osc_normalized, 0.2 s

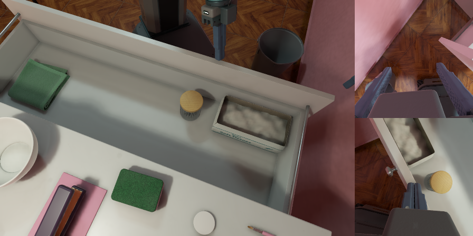R 575 -110 215, 41 -2 -91, 21 -97 12, 0. L 791 222 194, 0 0 -100, 0 -100 0, 80. Camera 876 -373 707, -33 15 -93, 41 91 0

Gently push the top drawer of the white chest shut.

[-0.095, 0.155, 0.015, -0.041, -0.019, -0.177, 0.99, 0.000, 0.000, 0.000, 0.000, 0.000, 0.000, -1.00]
